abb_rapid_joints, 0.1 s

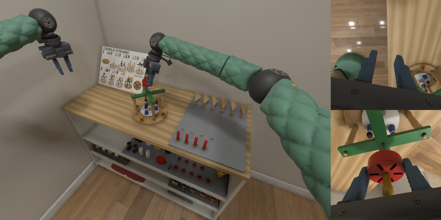R joints 86 3 -82 67 100 -85 -59, 842 261 234, -18 29 -94, -84 -54 0, 59. L joints 87 76 -75 97 91 -102 -97, 715 629 321, 0 0 -100, 88 -47 0, 31. Torso joints 677. Base. Head 11 40. Camera 148 24 645, 75 15 -65, 19 -98 0
T_ROB_R: MoveAbsJ [85.9,2.9,-81.6,66.8,99.6,-85.0,-59.1], vmax, fine, tool0;
T_ROB_R: g_MoveTo 58.8;
T_ROB_L: MoveAbsJ [87.4,76.3,-74.7,96.9,90.5,-102.3,-97.4], vmax, fine, tool0;
T_ROB_L: g_MoveTo 31.4;
Set_torso [676.8];
Set_base [0.0,0.0,0.0];
Set_head [11.2,39.8];

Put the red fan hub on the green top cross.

T_ROB_R: MoveAbsJ [85.8,2.9,-81.6,66.7,99.5,-85.0,-59.2], vmax, fine, tool0;
T_ROB_R: g_MoveTo 48.9;
